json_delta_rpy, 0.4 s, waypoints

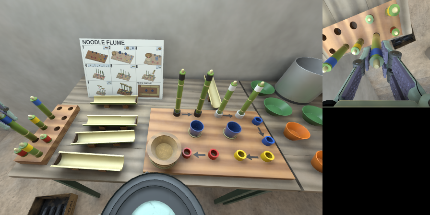R 560 461 171, 1 0 -100, -87 50 -1, 19. Base. Head -8 48. Camera 234 -11 518, 66 -9 -74, -14 -99 0

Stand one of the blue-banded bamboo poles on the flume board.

{"arm": {"position": {"x": 3.4, "y": -48.6, "z": 70.0}, "rotation": {"roll": 0.0, "pitch": 0.5, "yaw": 0.5}, "grip": 0.01}, "base": {"forward": 0.0, "left": 0.1, "turn_left": 0.0}}
